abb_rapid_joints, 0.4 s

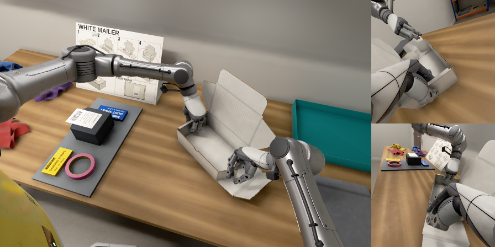R joints 55 45 -53 93 105 -70 -24, 592 -104 97, -37 7 -93, 19 98 0, 9, tips 16 34 134, 26 58 136, 7 61 135, -11 44 71. L joints 57 45 -60 84 98 -66 -55, 662 170 41, 1 8 -100, 9 99 8, 3, tips 17 -42 133, 26 -61 135, 10 -61 133, -11 -47 60. Torso joints 762. Base. Camera 233 -254 754, 45 48 -76, 75 -66 3
T_ROB_R: MoveAbsJ [55.1,44.8,-53.2,92.6,104.6,-69.7,-24.5], vmax, fine, tool0;
T_ROB_R: g_MoveTo 9.3;
T_ROB_R: Set_thumb [15.9,34.1,133.8];
T_ROB_R: Set_index [26.0,57.7,135.7];
T_ROB_R: Set_middle [6.7,61.4,135.2];
T_ROB_R: Set_ring [-10.7,43.8,71.3];
T_ROB_L: MoveAbsJ [57.3,44.9,-59.9,83.8,97.5,-65.9,-55.3], vmax, fine, tool0;
T_ROB_L: g_MoveTo 3.4;
T_ROB_L: Set_thumb [17.2,-41.5,133.0];
T_ROB_L: Set_index [25.7,-61.4,134.7];
T_ROB_L: Set_middle [10.1,-60.8,133.4];
T_ROB_L: Set_ring [-10.9,-46.6,59.8];
Set_torso [761.9];
Set_base [0.0,0.0,0.0];

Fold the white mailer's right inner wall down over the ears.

T_ROB_R: MoveAbsJ [53.4,41.1,-54.2,86.1,103.8,-70.5,-30.3], vmax, fine, tool0;
T_ROB_R: g_MoveTo 0.0;
T_ROB_R: Set_thumb [17.1,40.6,134.3];
T_ROB_R: Set_index [26.0,55.7,135.6];
T_ROB_R: Set_middle [6.8,55.3,135.3];
T_ROB_R: Set_ring [-10.7,43.9,71.4];
T_ROB_L: MoveAbsJ [57.3,44.7,-60.0,83.6,97.5,-66.0,-55.5], vmax, fine, tool0;
T_ROB_L: g_MoveTo 0.0;
T_ROB_L: Set_thumb [23.2,-76.7,114.0];
T_ROB_L: Set_index [22.5,-45.0,127.4];
T_ROB_L: Set_middle [5.0,-43.3,123.9];
T_ROB_L: Set_ring [-10.9,-46.7,59.8];
